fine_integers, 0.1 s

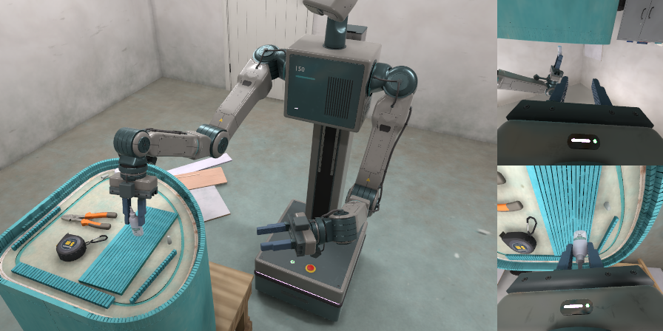R 844 -275 1008, 33 9 -94, -26 97 0, 27. L 742 50 992, 58 -81 -1, 81 58 3, 46. Camera 1353 326 1700, -72 -37 -58, -45 89 -1
84398,-27485,100810,-3611,27706,689,2678,74192,4985,99156,7607,14367,-7170,4578

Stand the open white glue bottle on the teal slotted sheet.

84975,-30207,98136,-3070,27747,483,0,74184,4966,99158,7594,14360,-7167,4578
